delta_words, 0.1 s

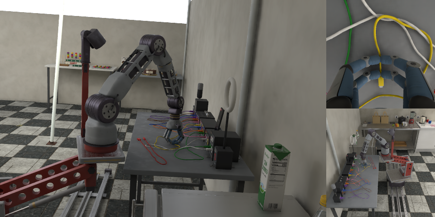R 103 613 1828, 2 100 -9, -95 -1 -31, 0, tips 19 -7 131, 18 6 132, -18 8 131, -18 -9 131. Base. Camera 1420, 1 21 98, 100 -7 0

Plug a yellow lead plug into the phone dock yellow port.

R up 8 cw 2t500515489i500477482m500479485r500521485 B500500500
